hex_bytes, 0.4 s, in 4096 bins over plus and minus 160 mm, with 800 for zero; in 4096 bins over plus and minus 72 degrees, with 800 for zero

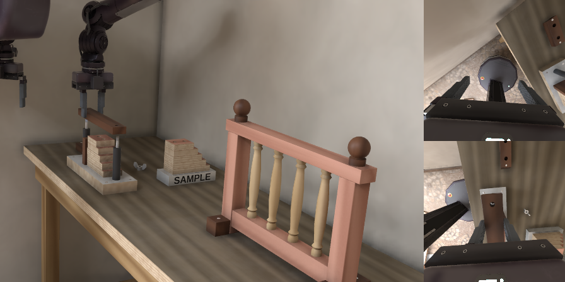R -328 362 1698, 0 100 0, 85 0 53, 39. L -612 361 1769, 1 100 0, 99 -1 -12, 110. Base. Camera 540, 2 24 97, 100 -7 0

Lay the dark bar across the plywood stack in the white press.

7FE80288D800800800FF27FA8017FE800800800000800800800
